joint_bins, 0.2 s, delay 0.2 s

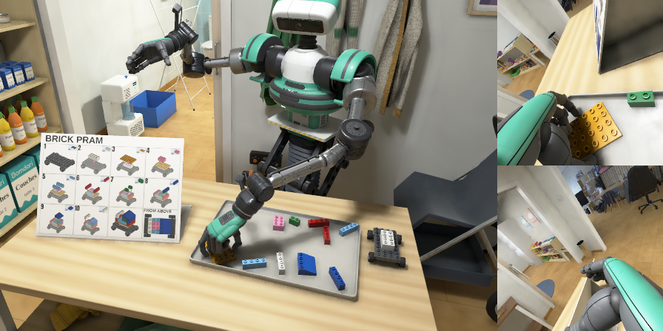R joints 65 62 -33 121 -134 66 -60, 568 -209 436, 65 68 -34, 71 -70 -3, 96, tips 15 -12 123, 21 106 124, 4 106 125, -13 107 122, -28 104 102. L joints 70 31 -71 52 77 -45 -10, 676 208 14, 0 0 -100, -89 45 0, 44, tips 15 -7 120, 15 -87 120, 6 -44 74, -10 -40 66, -22 -39 60. Torso joints 295. Camera 1230 801 732, -65 -58 -48, -67 74 2

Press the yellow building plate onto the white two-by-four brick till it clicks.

128 129 128 128 128 128 128 255 128 128 128 128 128 128 128 128 128 128 128 128 128 128 128 127 128 128 128 128 129 128 76 128 124 128 128 130 131 128 128 127 128 128 128 128 128 128 128
